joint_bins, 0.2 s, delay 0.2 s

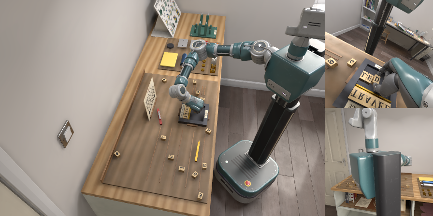R joints 61 61 -74 95 110 -101 -95, 384 -262 918, -17 -16 -97, -69 72 1, 13, tips 15 28 124, 15 67 125, 6 44 66, -10 41 59, -21 40 54. Torso joints 738. Base. Camera 1071 435 2030, -36 -55 -75, -83 56 -2

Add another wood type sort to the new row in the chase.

127 129 128 128 127 129 127 0 128 128 128 128 128 128 128 128 128 128 128 128 128 128 128 128 128 128 128
